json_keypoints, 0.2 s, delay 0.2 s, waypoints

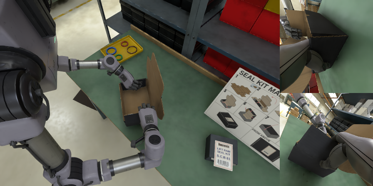R 329 -140 107, 4 45 -89, 8 89 45, 46, tips 15 19 124, 23 79 125, 5 79 126, -14 79 121, -35 80 110. L 356 100 30, 72 2 -69, 3 100 6, 4, tips 12 -37 123, 21 -55 124, 5 -56 124, -12 -55 121, -29 -54 109. Base. Camera 275 -453 841, 8 52 -85, 96 -26 -6
{"right": {"points": [323.7, -193.6, 214.0, 326.0, -169.2, 92.0, 331.1, -110.8, 121.5], "thumb": [14.8, 18.6, 124.3], "index": [23.4, 79.2, 125.3], "middle": [5.0, 79.3, 125.5], "ring": [-13.7, 79.1, 121.4], "little": [-35.0, 80.0, 109.5]}, "left": {"points": [269.3, 97.4, 112.7, 356.6, 111.9, 30.7, 356.0, 88.4, 29.3], "thumb": [12.0, -36.6, 123.5], "index": [21.1, -54.9, 124.3], "middle": [5.0, -55.5, 123.9], "ring": [-11.5, -55.3, 121.4], "little": [-29.5, -53.8, 108.9]}, "base": [0.0, 0.0, 0.000]}

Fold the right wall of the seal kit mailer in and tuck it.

{"right": {"points": [306.3, -222.7, 262.6, 308.1, -200.3, 138.5, 314.1, -132.4, 174.9], "thumb": [15.2, 11.0, 124.0], "index": [23.4, 84.2, 125.3], "middle": [5.0, 84.3, 125.5], "ring": [-13.7, 84.2, 121.4], "little": [-36.1, 84.7, 109.5]}, "left": {"points": [268.1, 97.7, 105.4, 356.6, 110.0, 24.6, 355.9, 89.5, 23.4], "thumb": [19.2, -68.1, 108.4], "index": [20.2, -40.5, 118.1], "middle": [5.0, -50.0, 121.0], "ring": [-11.5, -50.5, 119.8], "little": [-29.8, -52.2, 108.5]}, "base": [0.1, 0.3, 0.000]}
